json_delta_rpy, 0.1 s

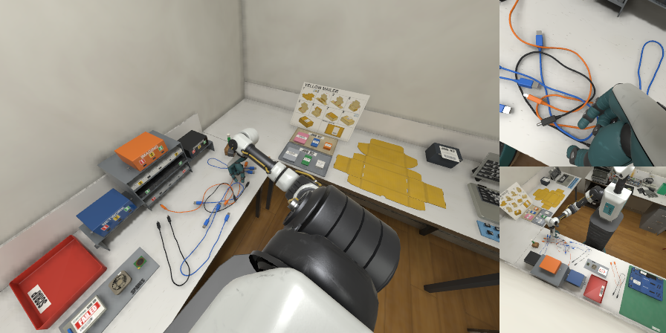R 393 -409 106, -47 21 -86, 88 19 -44, 13, tips 15 27 125, 15 67 125, 7 43 74, -10 40 66, -22 39 60. Base. Head -50 48. Camera 39 -74 748, 43 -50 -75, -77 -64 -1

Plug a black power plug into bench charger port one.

{"arm": {"position": {"x": 0.7, "y": 1.5, "z": 0.4}, "rotation": {"roll": -0.2, "pitch": 0.0, "yaw": 0.0}}, "base": {"forward": 0.1, "left": 0.6, "turn_left": 0.1}}
